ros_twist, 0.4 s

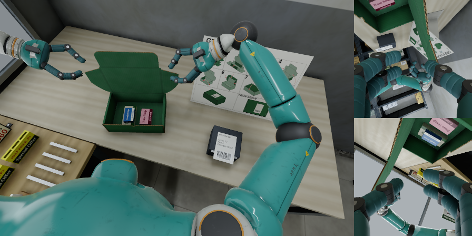R 509 -117 272, -3 79 -61, -83 -36 -42, 25, tips 0 -21 145, 12 21 146, -12 21 146. L 498 211 278, 12 -86 -50, 93 -8 36, 30, tips 0 24 145, 12 -23 147, -12 -22 147. Base. Camera 99 -154 706, 47 3 -88, 8 -100 1

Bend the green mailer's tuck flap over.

right_twist: {linear: {x: 0.068, y: 0.036, z: 0.021}, angular: {x: 0.77, y: 0.66, z: -0.69}}
right_gripper: {position: 0.030}
right_thumb: {thumb_x: 0.000, thumb_y: 0.000, thumb_z: 0.000}
right_index: {index_x: 0.000, index_y: 0.000, index_z: 0.000}
right_middle: {middle_x: 0.000, middle_y: 0.000, middle_z: 0.000}
left_twist: {linear: {x: 0.053, y: -0.022, z: 0.016}, angular: {x: -0.59, y: 0.41, z: 0.48}}
left_gripper: {position: 0.030}
left_thumb: {thumb_x: 0.000, thumb_y: 0.000, thumb_z: 0.000}
left_index: {index_x: 0.000, index_y: 0.000, index_z: 0.000}
left_middle: {middle_x: 0.000, middle_y: 0.000, middle_z: 0.000}
cmd_vel: {linear: {x: 0.000, y: 0.000}, angular: {z: 0.000}}
